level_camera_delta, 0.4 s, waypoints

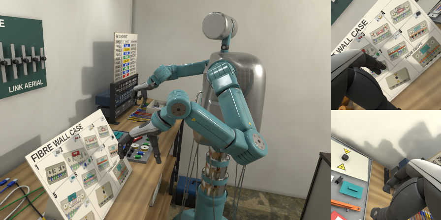R -116 358 1193, -10 99 6, -85 -12 52, 24, tips 15 20 124, 15 75 126, 6 44 74. L -48 373 665, 0 100 0, 98 0 -22, 96, tips 15 12 123, 21 -106 124, 4 -106 125. Base. Camera 574, 2 30 95, 100 -8 0

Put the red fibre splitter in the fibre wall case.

R500606500500500500499t500500500i500500500m500500500 L500500500500500500500
